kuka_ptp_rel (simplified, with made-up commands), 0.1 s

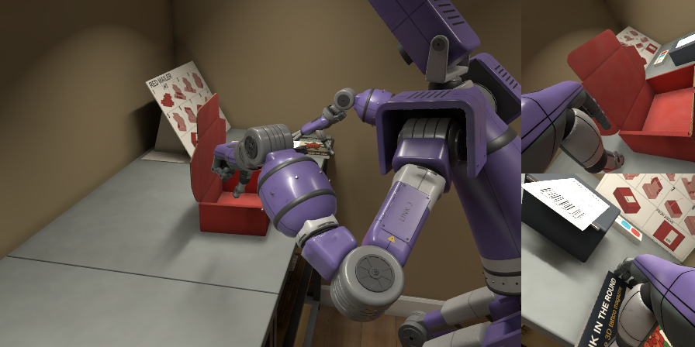R joints 74 55 -31 83 67 -63 -9, 608 -361 806, 1 -1 -100, 94 33 1, 96, tips 15 -27 114, 21 121 114, 4 123 114, -13 121 113. L joints 23 61 32 132 77 -65 2, 459 300 964, 34 -16 -93, -84 39 -37, 21, tips 15 -22 125, 15 -73 125, 6 -44 74, -10 -40 66. Torso joints 327. Base. Camera -129 1089 1385, 51 -78 -37, -84 -54 0

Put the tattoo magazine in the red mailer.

R: PTP_REL {A1 -1.17, A2 0.98, A3 0.38, A4 1.67, A5 0.16, A6 0.31, A7 0.90}
R: GRIP(95.4)
L: PTP_REL {A1 -0.02, A2 -0.02, A3 0.05, A4 0.05, A5 0.00, A6 -0.03, A7 0.02}
L: GRIP(21.8)
